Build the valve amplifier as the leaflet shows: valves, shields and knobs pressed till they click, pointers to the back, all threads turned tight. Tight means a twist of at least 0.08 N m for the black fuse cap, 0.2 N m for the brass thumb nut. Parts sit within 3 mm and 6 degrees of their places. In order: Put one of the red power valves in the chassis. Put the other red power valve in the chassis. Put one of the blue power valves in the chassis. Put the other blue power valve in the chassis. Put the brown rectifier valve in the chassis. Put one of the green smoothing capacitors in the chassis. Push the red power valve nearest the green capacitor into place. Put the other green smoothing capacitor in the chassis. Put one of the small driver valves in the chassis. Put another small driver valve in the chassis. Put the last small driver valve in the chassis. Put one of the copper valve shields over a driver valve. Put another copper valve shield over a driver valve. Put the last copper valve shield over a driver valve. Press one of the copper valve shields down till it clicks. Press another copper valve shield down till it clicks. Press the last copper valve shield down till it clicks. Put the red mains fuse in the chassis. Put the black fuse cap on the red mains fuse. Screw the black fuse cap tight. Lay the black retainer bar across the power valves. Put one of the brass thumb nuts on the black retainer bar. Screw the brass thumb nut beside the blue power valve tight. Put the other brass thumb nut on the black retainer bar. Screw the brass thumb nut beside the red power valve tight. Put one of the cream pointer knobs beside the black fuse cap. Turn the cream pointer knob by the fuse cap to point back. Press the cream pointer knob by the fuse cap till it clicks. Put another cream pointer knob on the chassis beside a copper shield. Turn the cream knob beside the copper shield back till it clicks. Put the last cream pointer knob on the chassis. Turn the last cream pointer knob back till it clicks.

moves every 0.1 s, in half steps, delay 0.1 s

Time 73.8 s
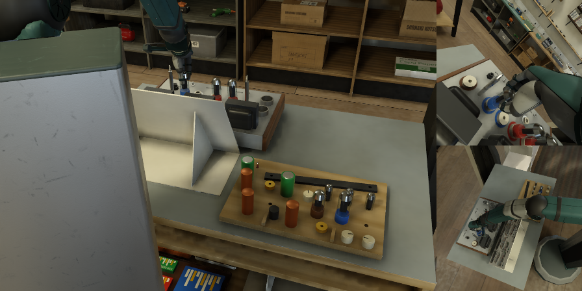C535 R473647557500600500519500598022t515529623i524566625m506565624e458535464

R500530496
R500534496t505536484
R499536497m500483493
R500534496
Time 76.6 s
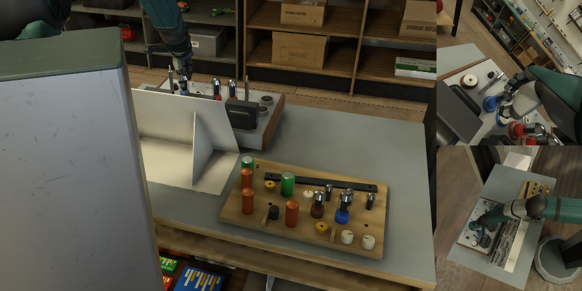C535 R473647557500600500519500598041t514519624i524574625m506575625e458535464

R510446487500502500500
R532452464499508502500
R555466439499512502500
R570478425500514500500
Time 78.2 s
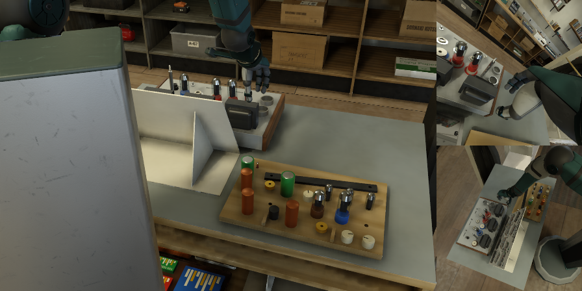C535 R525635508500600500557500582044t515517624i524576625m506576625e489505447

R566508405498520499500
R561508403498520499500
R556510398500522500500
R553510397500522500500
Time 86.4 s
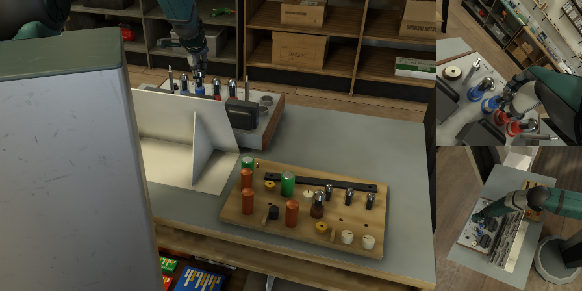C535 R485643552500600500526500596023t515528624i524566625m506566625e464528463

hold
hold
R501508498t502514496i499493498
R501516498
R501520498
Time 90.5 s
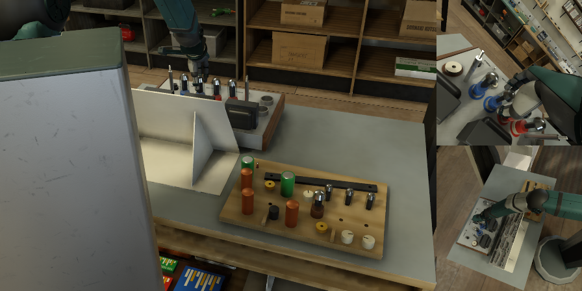C535 R486648552500600500527500596041t515519624i524574625m506575625e465533463

hold
R500484500
R500466500t500498500i500502500m500501500
R503450495
R509444485500502500500
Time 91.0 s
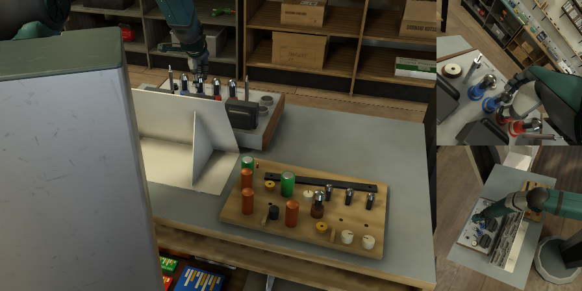C535 R486645552500600500527500596041t515519624i524575625m506575625e465530463

R530452459499508502500
R551468433499512502500
R566482420500514500500
R576492418498516499500
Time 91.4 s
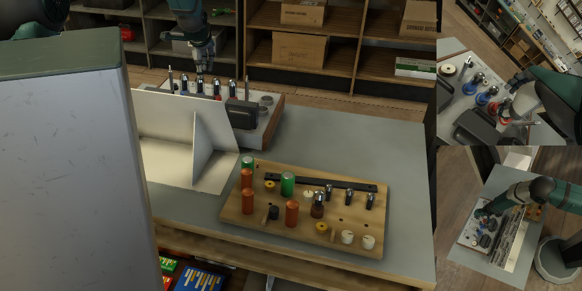C535 R491635544500600500532500595044t515518624i524576625m506576625e468516461

R581500421497518501500
R583502422498518499500
R585504422500518500500
R585506421500520500500
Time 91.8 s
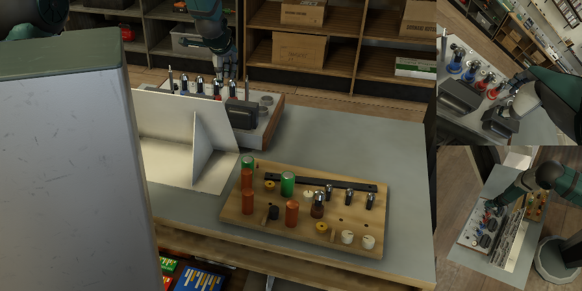C535 R508634527500600500543500590044t515518624i524576625m506576625e477508455

R582508419500520500500
R579508415498520499500
R573510410497520501500
R568512406500520500500
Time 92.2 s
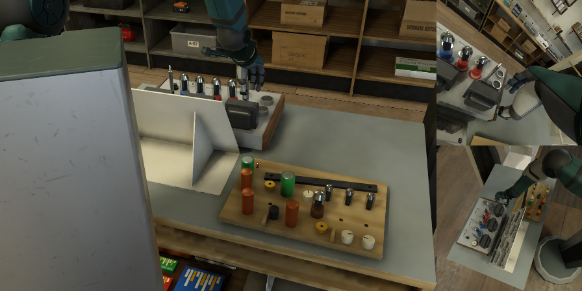C535 R524636510500600500556500583044t515518624i524576625m506576625e487506449

R561512403500520500500
R554512397500520500500
R547512394500520500500
R542512391498520499500
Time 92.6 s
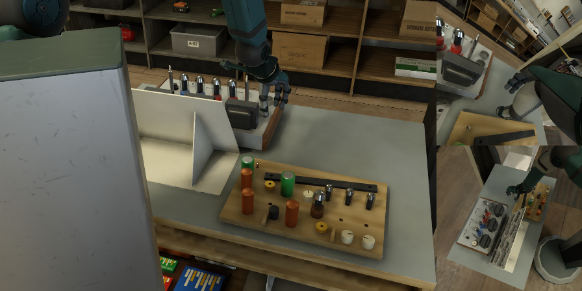C535 R537638490500600500568500573044t515518624i524576625m506576625e497504441

R535514391498520499500
R534514390500522500500
R534516390500522500500
R535518391498522499500
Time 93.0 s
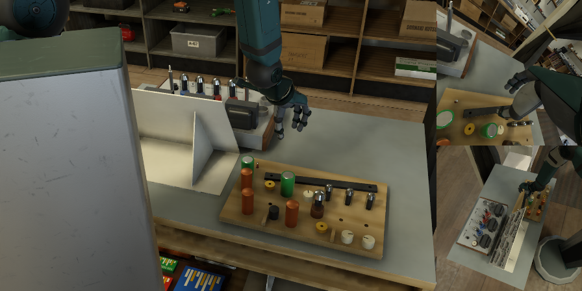C535 R544641467500600500579500562044t515518624i524576625m506576625e505504431

R539520392500524500500
R542522396500524500500
R540528408498522499500
R536534427498516499500
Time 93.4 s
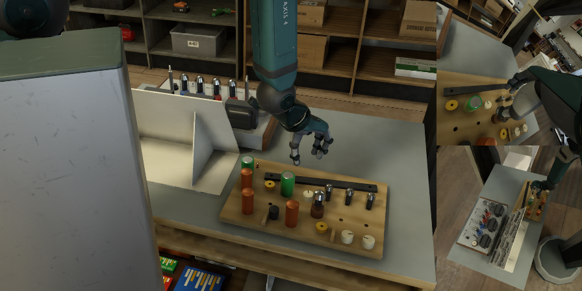C535 R552645445500600501588499547044t515518624i524576625m506576625e514506420

R525536456498510499500
R509534480
R503522495
R501510498500500500500
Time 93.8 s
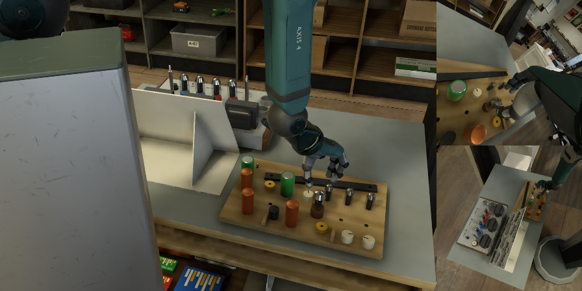C535 R557653435500600500592500540044t515517624i524576625m506576625e518513414

hold
hold
hold
R500512500
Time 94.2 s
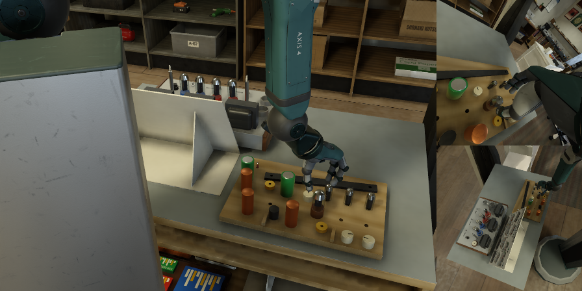C535 R557654435500600500592500540044t515517624i524576625m506576625e519514414

R500526500
R500540500
R500548500
R498542499
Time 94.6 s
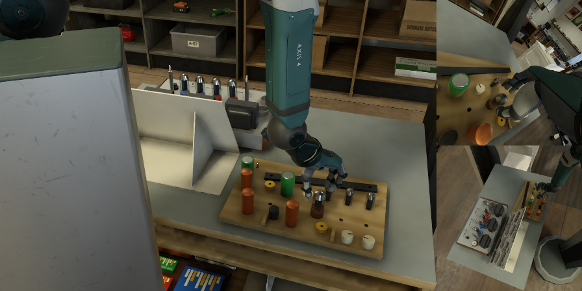C535 R557660435500600500592500540044t515517624i524576625m506576625e519519414

R498530499
R500516500
R500508500
hold
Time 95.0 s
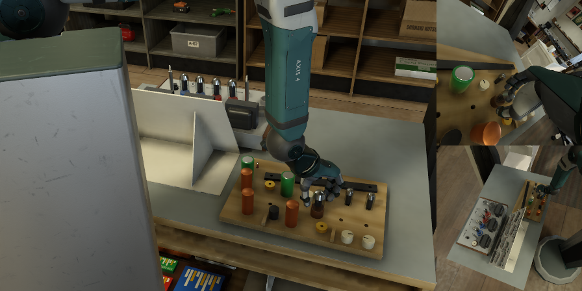C535 R557666435500600500592500540044t515517624i524576625m506576625e520526415

hold
Rt500506500i500494500m500495500
Rt500512500i500488500m500489500
Ri500488500m500488500
Rt500508501i500494500m500495500
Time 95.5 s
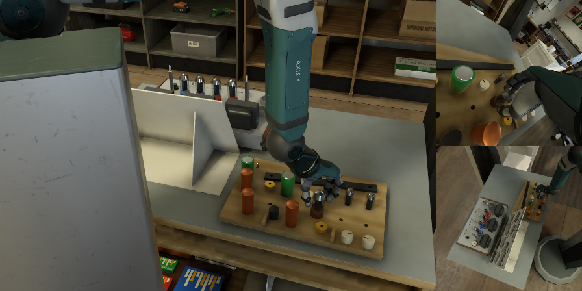C535 R557666435500600500592500540033t515523624i524571626m506571625e520526415

Rt500499500m500500499
Rt501506498i499496498m500498498
Rt501512496i498493498m500494498
Rt501515496m500494498
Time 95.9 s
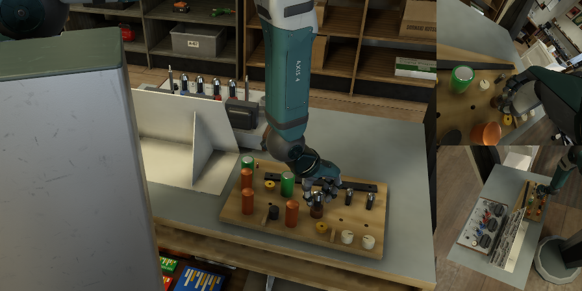C535 R557666435500600500592500540026t515525624i524566626m506567625e520526415

Rt501515496i499491498m500493498
hold
hold
R500484500
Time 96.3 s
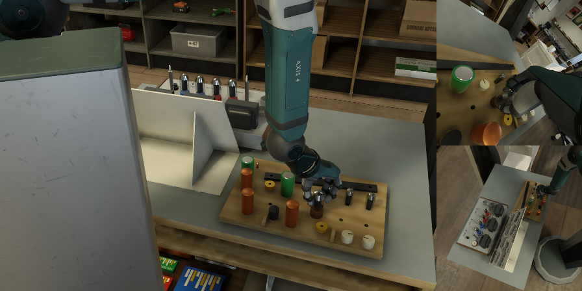C535 R557666435500600500592500540024t515527624i524565626m506566625e520526415

R499466502
R490444513500496500500
R476428528500492500500
R459426549500486500500
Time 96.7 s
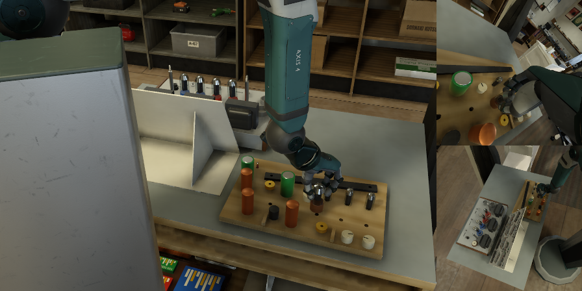C535 R556659436500600500591500541024t515527624i524565626m506566625e519520415

R447434566499482502500
R439442573499478502500
R437448579500478500500
R433454583500476500500
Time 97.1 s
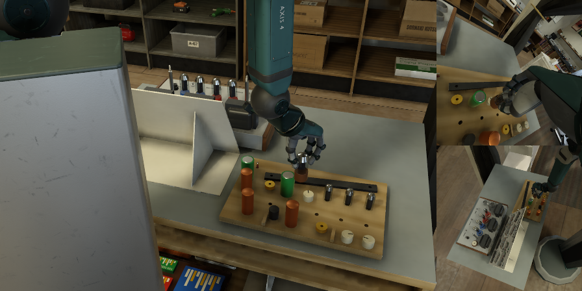C535 R546645448500600500585500552024t515527624i524565626m506566625e512505423

R432460585500476500500
R431464587500476500500
R429464586499476502500
R429466586499476502500
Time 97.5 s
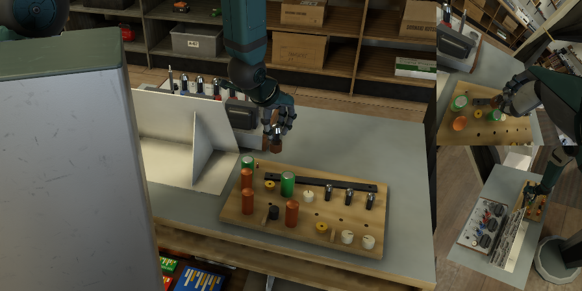C535 R532636465501600500575500566024t515527624i524565626m506566625e501497433

R428466588502476501500
R428468588502476501500
R429468586500476500500
R429468586500478500500t503515496
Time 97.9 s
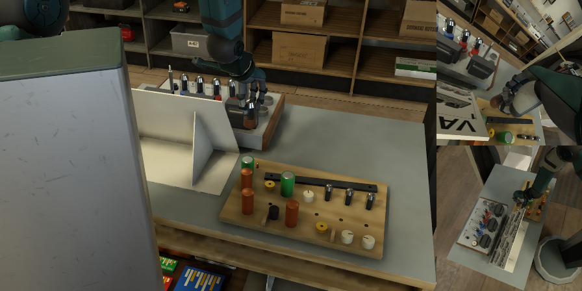C535 R518629483500600500562500579024t515527624i524565626m506566625e489491440

R427466585502478501500
R427468585502478501500
R427468585500480500500
R429466586499480502500
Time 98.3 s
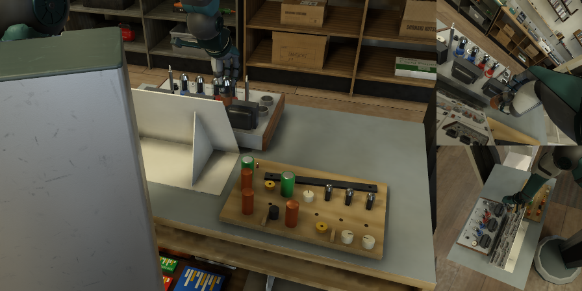C535 R504622501501600500548500588024t516527624i524565626m506565625e477487446

R428468583500480500500
R427468585502482501500
R427468585502482501500
R428470583500482500500
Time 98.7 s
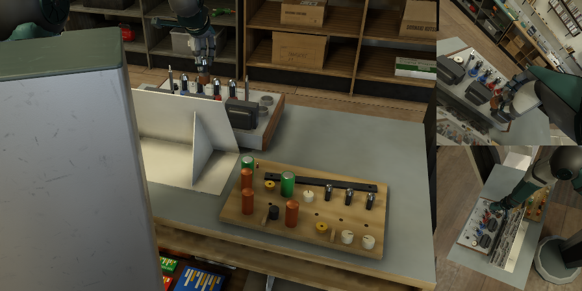C535 R489615519500600500534500594024t516527624i524565626m506565625e467486449

R427472585500484500500
R427480585500484500500
R427488585502484501500
R426502587502486501500
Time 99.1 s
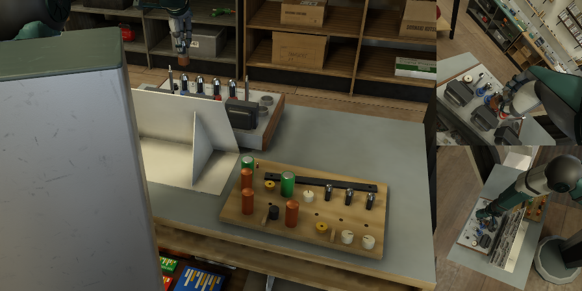C535 R474610537500600499522501598024t516527624i524565626m506565625e459489454

R430516584502486501500
R435540578502488501500
R442562568502490501500
R453582553502492501500
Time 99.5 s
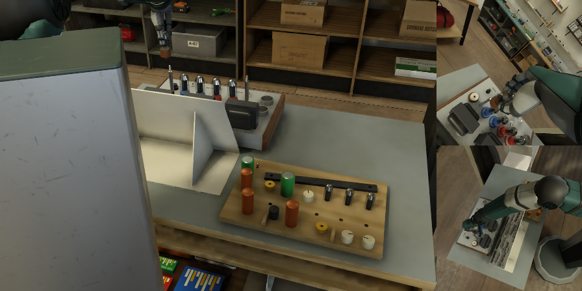C535 R460613555500600499512501599024t516527624i524565626m506565625e452502461

R466596539502494501500t501515496m500495499
R480604524
R490604513503498499500
R496584505
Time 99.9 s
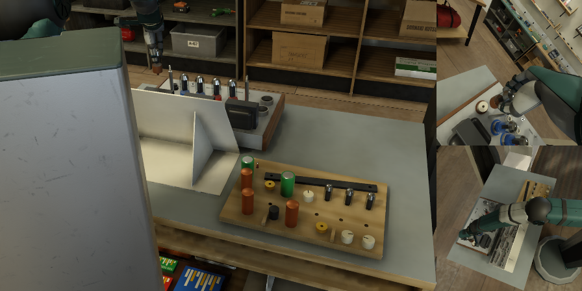C535 R452632564500600499508501600024t516527624i524566626m506566625e448525466

R500560500
R503532499
hold
R500502500
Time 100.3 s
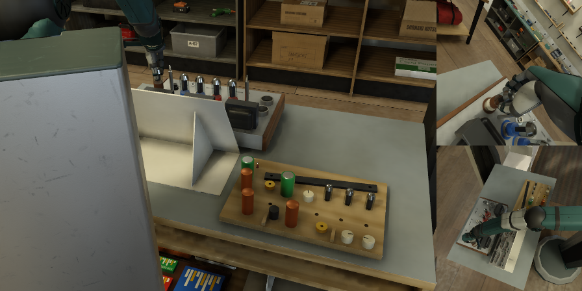C535 R451646564500600499507500600024t515527624i525565626m506566625e448540465

R500502500
hold
hold
R502508501
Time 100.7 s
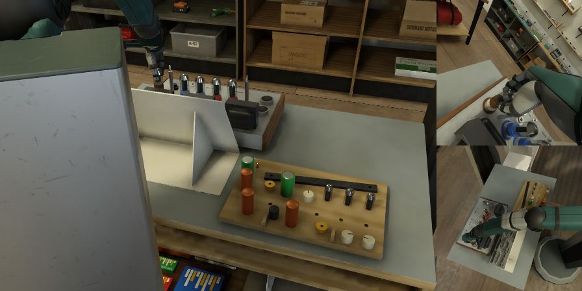C535 R451646564500600500507500600024t515527624i525565626m506566625e448540465

R504516502
R504520502
R504516502
R501514498
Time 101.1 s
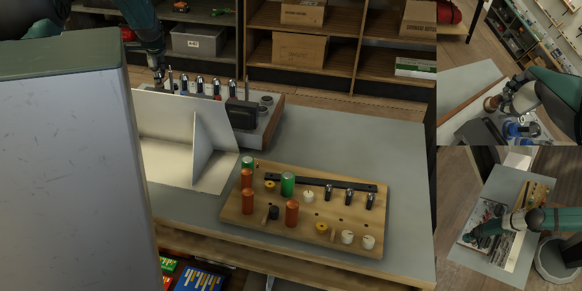C535 R452649565500600500507500600024t515527624i524565626m506566625e448544465

R501512498
R500512500
hold
hold
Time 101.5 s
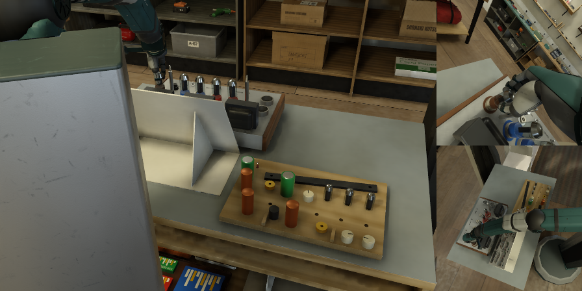C535 R452650565500600500507500600024t515527624i525565626m506566625e448546464

hold
R499514497t503524492i497486496m499489496
R499520497t505536484i496480492m499483492
R499526497t505537483i497479492m499482492
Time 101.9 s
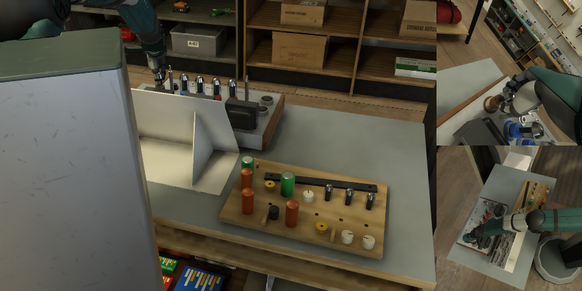C535 R452651565500600501507499600023t515528624i524565626m506565625e448547464

R501532498t505537483i497478492m500482492
R500536496
R500536496m500481492
hold
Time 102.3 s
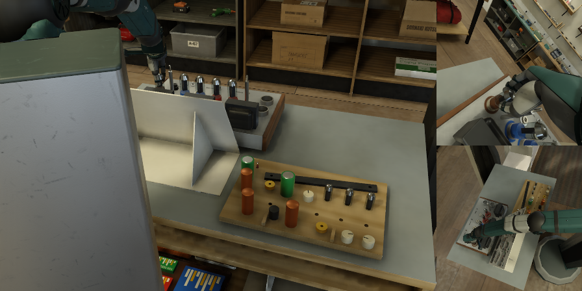C535 R452652565500600501507499600022t515528623i524565625m507565625e448551463

hold
R502534496
hold
hold
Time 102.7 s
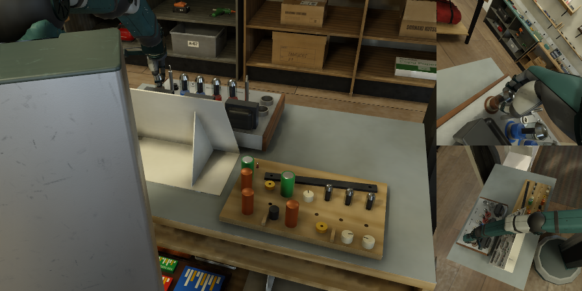C535 R452652565500600501507499600022t515527623i524564625m507564624e448552463

R500524496
R500514496
R500506496
R501498494t504537485i497481493m498483493
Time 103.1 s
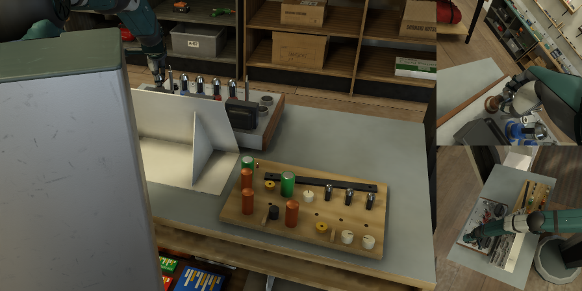C535 R452652565500600501507499600022t515527623i524564625m507564625e448550464

R502496496
Rt504534486m498484492
R501498498t504533487i496482493m499484493
Rt503531488m500485493
Rt502524492i497486496m500489495
